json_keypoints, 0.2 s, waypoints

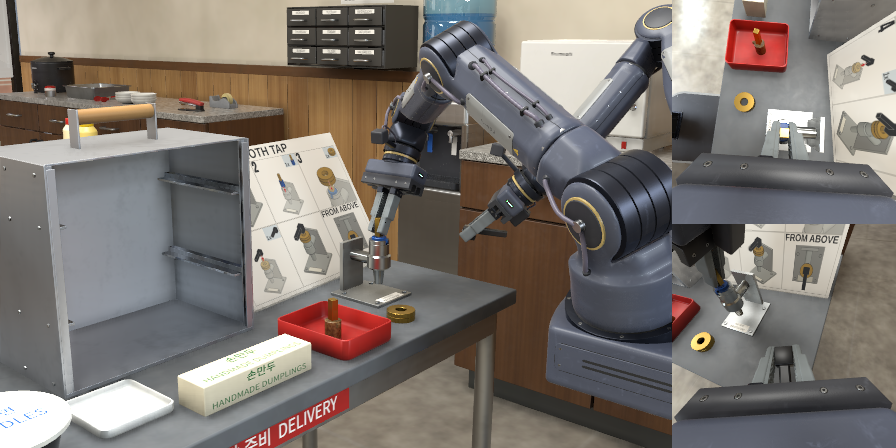R 481 -125 109, 67 31 -68, 42 -91 0, 23. L 568 40 136, -1 46 -89, 100 0 -1, 11. Base. Camera -308 1131 486, 65 -72 -24, -74 -67 0
{"right": {"points": [400.7, -162.4, 189.9, 471.7, -105.5, 108.7, 489.8, -145.0, 108.5]}, "left": {"points": [568.9, -16.0, 242.3, 583.8, 39.6, 135.8, 552.7, 39.6, 136.0]}, "base": [0.0, 0.0, 0.000]}

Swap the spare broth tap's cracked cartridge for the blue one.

{"right": {"points": [400.8, -162.3, 189.9, 476.6, -116.1, 108.7, 485.0, -134.3, 108.6]}, "left": {"points": [568.7, -15.7, 236.5, 577.8, 40.1, 130.2, 557.7, 40.1, 130.4]}, "base": [0.0, 0.1, 0.001]}
